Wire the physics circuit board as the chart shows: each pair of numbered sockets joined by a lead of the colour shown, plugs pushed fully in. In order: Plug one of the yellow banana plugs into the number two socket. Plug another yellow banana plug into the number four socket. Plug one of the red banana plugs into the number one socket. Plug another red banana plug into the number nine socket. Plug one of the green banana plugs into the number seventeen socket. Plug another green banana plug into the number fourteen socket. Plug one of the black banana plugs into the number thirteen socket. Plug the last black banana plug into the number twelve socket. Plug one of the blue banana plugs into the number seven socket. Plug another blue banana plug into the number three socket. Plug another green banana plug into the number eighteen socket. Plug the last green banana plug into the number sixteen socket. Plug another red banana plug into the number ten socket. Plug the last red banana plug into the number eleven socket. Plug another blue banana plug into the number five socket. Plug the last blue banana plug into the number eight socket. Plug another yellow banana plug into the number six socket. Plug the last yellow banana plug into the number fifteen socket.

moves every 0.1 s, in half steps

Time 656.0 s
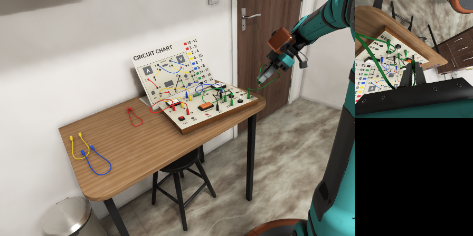C532 R567595458431572500502502400010

R456484632497492505500
R454510635499492504500
R462538618499494504500
R470562591500496502500
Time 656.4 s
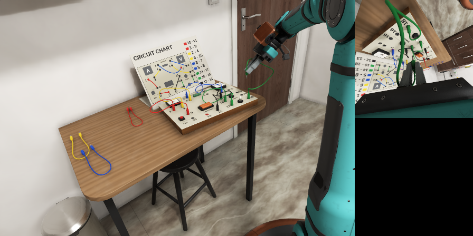C532 R560596480430571495508500400010

R481588556500498502500
R488602528
R496596511
R498576502
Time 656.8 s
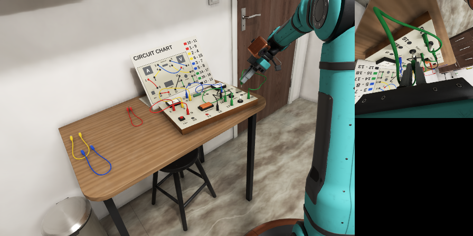C532 R558611487429570494508500400010

R498544500
R498520498
hold
hold
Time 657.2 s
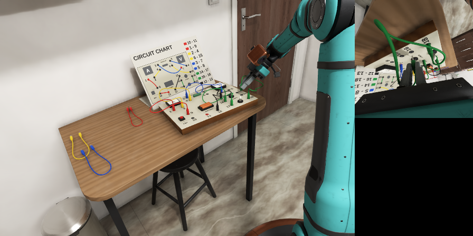C532 R557617487429570494508500400010

R500498498
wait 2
R502502500
R504504499
R502506500
